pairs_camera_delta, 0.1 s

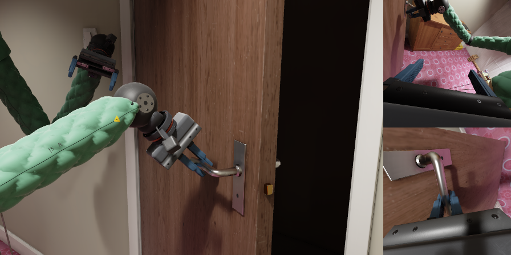R 25 86 804, 65 62 44, -62 76 -17, 16. L -296 -143 1087, 5 63 -78, -91 -30 -30, 110. Camera 1266, 0 -98 -22

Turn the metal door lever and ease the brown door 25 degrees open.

R: position x=+0 y=+0 z=+0 rotation rx=+0.1 ry=+0.0 rz=+0.1 grip=+20 | L: position x=+0 y=+0 z=+0
